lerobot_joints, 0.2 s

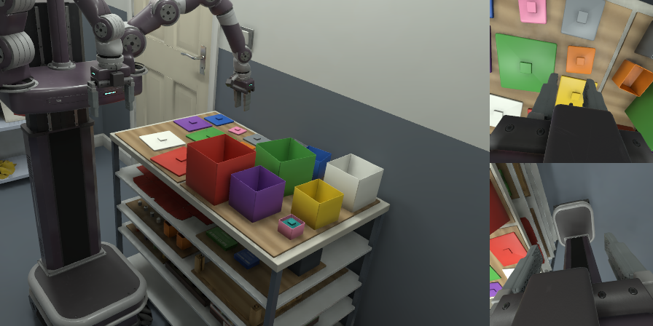R joints -30 12 10 115 0 42 30, 349 -19 1139, 0 0 -100, 0 -100 0, 94. L joints 74 51 4 95 -6 23 26, 179 638 973, -1 12 -99, 100 7 0, 40. Torso joints 829. Base. Camera 1459 -557 1619, -64 62 -46, 66 75 9
{"right_j1.pos": -30.1, "right_j2.pos": 12.5, "right_j3.pos": 10.3, "right_j4.pos": 115.3, "right_j5.pos": 0.0, "right_j6.pos": 42.0, "right_j7.pos": 30.1, "right_grip.pos": 100, "left_j1.pos": 73.9, "left_j2.pos": 50.9, "left_j3.pos": 4.1, "left_j4.pos": 95.5, "left_j5.pos": -6.3, "left_j6.pos": 22.9, "left_j7.pos": 25.9, "left_grip.pos": 42, "t1.pos": 829.0, "forward.pos": 0.0, "left.pos": 0.0, "turn_left.pos": 0.0}

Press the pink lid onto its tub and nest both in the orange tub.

{"right_j1.pos": -30.1, "right_j2.pos": 12.4, "right_j3.pos": 10.3, "right_j4.pos": 115.4, "right_j5.pos": 0.0, "right_j6.pos": 42.0, "right_j7.pos": 30.1, "right_grip.pos": 100, "left_j1.pos": 74.3, "left_j2.pos": 51.4, "left_j3.pos": 4.1, "left_j4.pos": 95.1, "left_j5.pos": -6.2, "left_j6.pos": 22.8, "left_j7.pos": 25.3, "left_grip.pos": 42, "t1.pos": 828.9, "forward.pos": -0.1, "left.pos": 0.1, "turn_left.pos": 0.0}
